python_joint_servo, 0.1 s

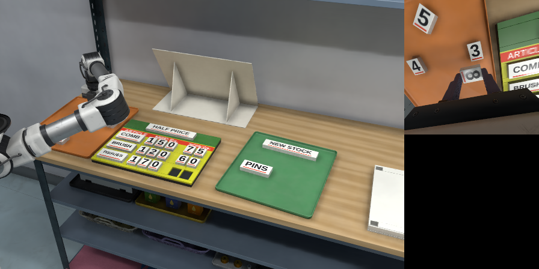R joints 26 106 -87 105 -74 88 50, 669 228 953, 1 1 -100, 49 -87 -1, 45. Torso joints 593. Base. Camera 103 -1171 1801, 51 67 -55, 79 -61 -1
arm.servo_j([0.461, 1.858, -1.523, 1.832, -1.285, 1.529, 0.867])
arm.gripper.move(0.045)
torso.move(0.593)
base.move(0.000, 0.000, 0.000)

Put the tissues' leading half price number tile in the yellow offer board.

arm.servo_j([0.562, 1.841, -1.499, 1.873, -1.292, 1.552, 0.655])
arm.gripper.move(0.035)
